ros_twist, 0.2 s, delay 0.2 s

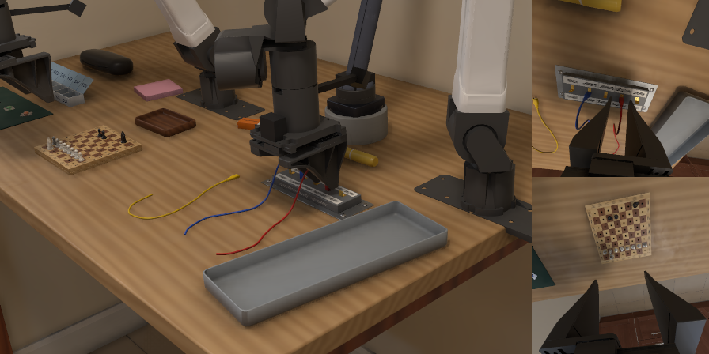R 398 -296 117, -1 4 -100, -3 100 4, 75. L 193 137 34, 0 0 -100, 0 100 0, 28. Camera 820 838 481, -54 -72 -42, -78 63 -7

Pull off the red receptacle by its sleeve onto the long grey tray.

right_twist: {linear: {x: 0.000, y: 0.000, z: 0.000}, angular: {x: 0.00, y: 0.00, z: 0.00}}
right_gripper: {position: 0.075}
left_twist: {linear: {x: 0.000, y: 0.000, z: 0.000}, angular: {x: 0.00, y: 0.00, z: 0.00}}
left_gripper: {position: 0.000}
